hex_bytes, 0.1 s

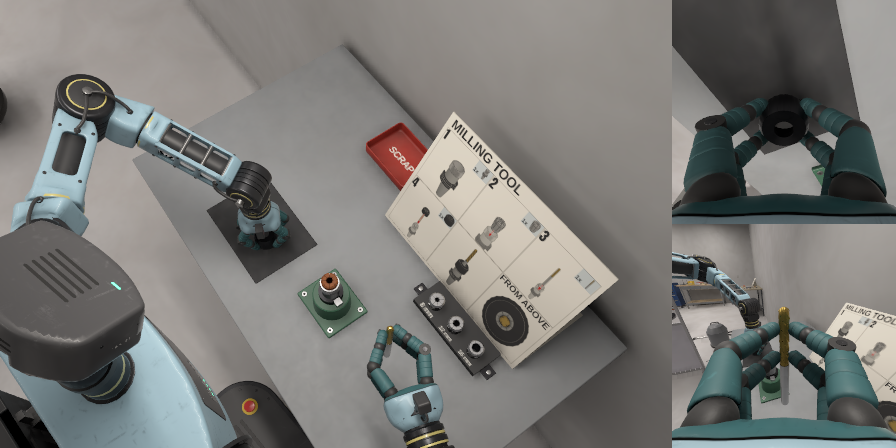R 51 883 246, -29 0 96, 96 0 29, 7, tips 19 -11 131, 19 12 131, -19 12 131, -19 -11 131. L -193 1152 549, 0 100 0, 99 0 13, 31, tips 19 23 130, 19 -24 130, -19 -21 130, -19 21 130. Base. Camera 1189, -3 89 45, 100 4 0

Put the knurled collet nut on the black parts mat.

800800800800800800FFF8008008008008008008008008008008008007F8804825800800800DA5800800800800800800800800800800800800800800800
